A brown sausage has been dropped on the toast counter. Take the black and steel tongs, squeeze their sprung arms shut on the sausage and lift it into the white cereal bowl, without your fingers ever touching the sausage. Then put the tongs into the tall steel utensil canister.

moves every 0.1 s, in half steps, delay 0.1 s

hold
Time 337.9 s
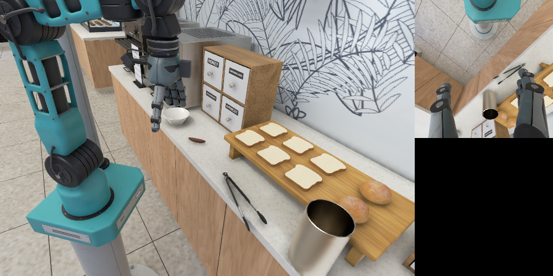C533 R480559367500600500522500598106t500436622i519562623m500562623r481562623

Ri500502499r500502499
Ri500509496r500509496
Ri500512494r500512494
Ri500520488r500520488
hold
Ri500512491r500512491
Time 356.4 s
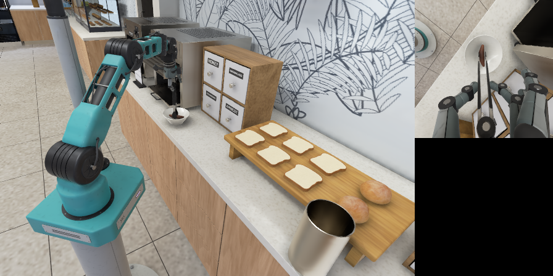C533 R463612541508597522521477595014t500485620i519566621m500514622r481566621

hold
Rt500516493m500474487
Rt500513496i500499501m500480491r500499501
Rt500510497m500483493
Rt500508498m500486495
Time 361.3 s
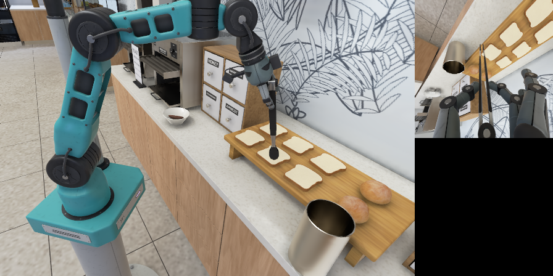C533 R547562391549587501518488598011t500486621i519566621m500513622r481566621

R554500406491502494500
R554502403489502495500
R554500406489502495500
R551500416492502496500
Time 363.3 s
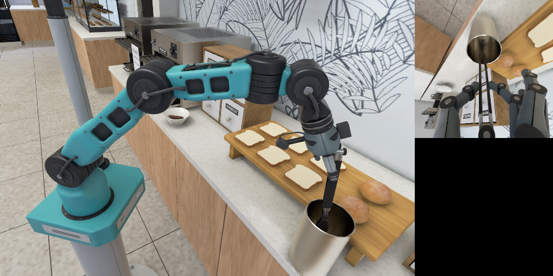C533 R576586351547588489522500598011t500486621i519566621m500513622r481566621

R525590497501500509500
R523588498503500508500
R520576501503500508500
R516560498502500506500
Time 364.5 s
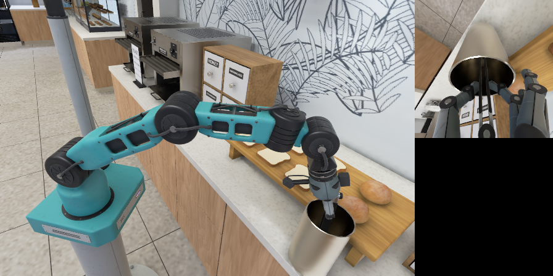C533 R584616350537592492522500598011t500486621i519566621m500513622r481566621

Rm500501500
hold
Rt500503499m500496498
Rt500502499
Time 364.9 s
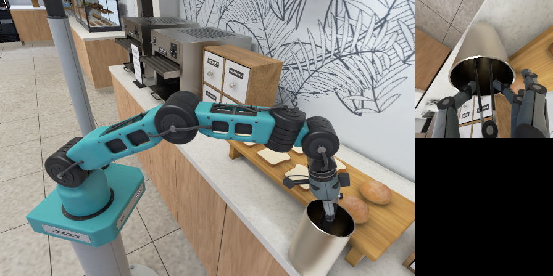C533 R584616350538592492522500598024t500481622i519566621m500520624r481566621

Rt500499499i500501499m500497498r500501499
Rt500496499i500510495m500500498r500510495
Rt500495499i500514492r500514492
Rt500495500i500514492m500501499r500514492
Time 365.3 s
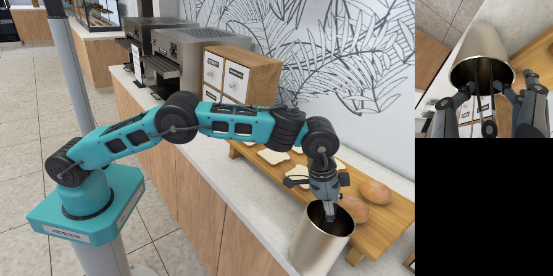C533 R584616350538592492522500598028t500478621i519571619m500521623r481571619

R498492501t500495500i500511492m500503500r500511492
R494476502i500508494r500508494
R487456502t500497501m500505501
R482438503499500498500t500496501i500503497m500506501r500503497
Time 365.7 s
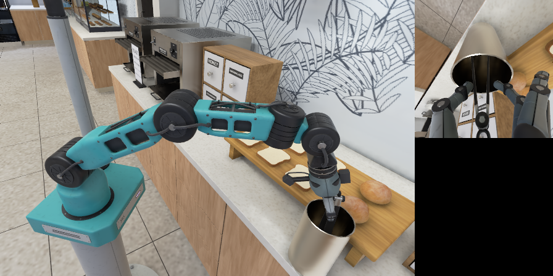C533 R583613350538592492522500598035t500474621i519583611m500523622r481583611

R481428504499500496500
R479426505t500494500i500502498m500506500r500502498
R478428503500500497500t500498500i500502498m500502500r500502498
R479428505t500495500i500502498m500505500r500502498
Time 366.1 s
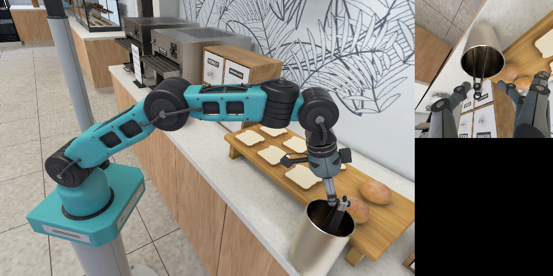C533 R578598351540591491522500598045t500470622i519583611m500529623r481583611

R481434504498500497500t500498500m500502500
R485448503t500495500m500505500
R490466502t500493500i500502498m500506500r500502498
R497488502
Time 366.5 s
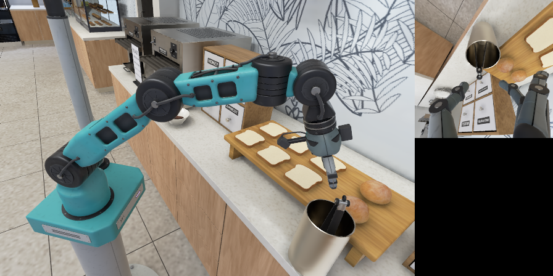C533 R575585352541591490522500598052t500466622i519582612m500533623r481582612

R498496501502500499500i500502498m500504500r500502498
R500500500i500502498r500504496
Ri500502498r500505496
hold
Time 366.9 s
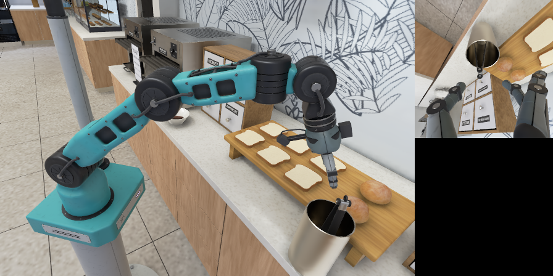C533 R574584352542590491522500598061t500461622i519581613m500537623r481581613

hold
Ri500504497
hold
hold
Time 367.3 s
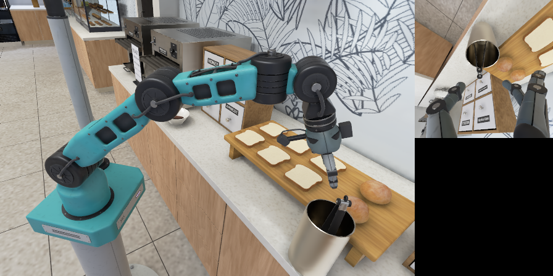C533 R574584352542590491522499598062t500461622i519581613m500537623r481586609

Ri500503497
Ri500503497
Ri500503497
Ri500502498
hold
hold
Ri500502498
Ri500504496
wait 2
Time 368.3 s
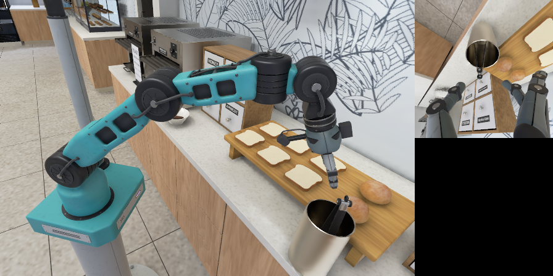C533 R574584352542590491522499598062t500461622i519581613m500537623r481586609

hold
hold
hold
hold
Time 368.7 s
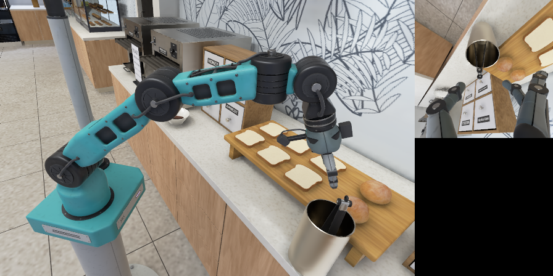C533 R574584352542590491522499598062t500461622i519582612m500537623r481586609

hold
hold
hold
hold
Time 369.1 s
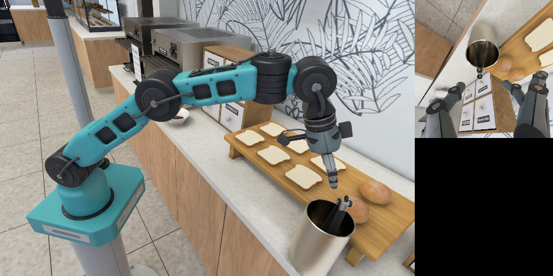C533 R574584352542590491522499598062t500461622i519582612m500537623r481586609

done
